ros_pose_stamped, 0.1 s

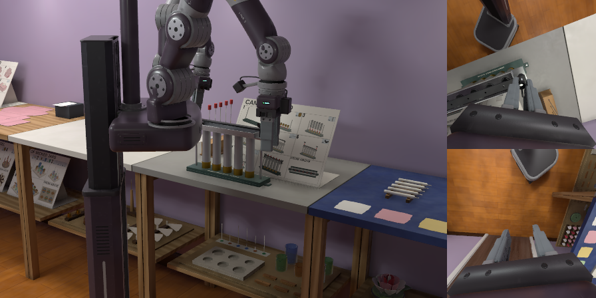R 299 -388 315, 0 0 -100, 42 91 0, 47. L 154 418 252, -14 -6 -99, -34 94 -1, 15. Base. Camera 66 -1661 649, 9 96 -26, 100 -9 1
right_pose: {position: {x: 0.2991, y: -0.3879, z: 0.3150}, orientation: {x: -0.215, y: -0.977, z: -0.002, w: 0.002}}
right_gripper: {position: 0.0467}
left_pose: {position: {x: 0.1538, y: 0.4177, z: 0.2518}, orientation: {x: 0.171, y: -0.982, z: 0.016, w: 0.072}}
left_gripper: {position: 0.0147}
base: {forward: 0.0000, left: 0.0000, turn_left: 0.000}

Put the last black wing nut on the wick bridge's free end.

right_pose: {position: {x: 0.2996, y: -0.3878, z: 0.3149}, orientation: {x: -0.215, y: -0.977, z: -0.001, w: 0.002}}
left_pose: {position: {x: 0.1535, y: 0.4180, z: 0.2482}, orientation: {x: 0.176, y: -0.982, z: 0.013, w: 0.071}}
left_gripper: {position: 0.0000}
